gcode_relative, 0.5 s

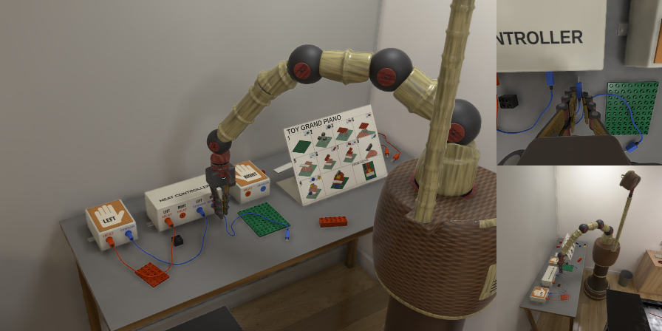R 660 318 54, 0 0 -100, -17 -99 0, 12. Base. Camera -597 1283 1207, 64 -56 -52, -66 -75 0

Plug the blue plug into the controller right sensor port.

G91 G1 X9.6 Y-1.5 Z0.8 A-0.1 B0.1 C-0.5 S0.0
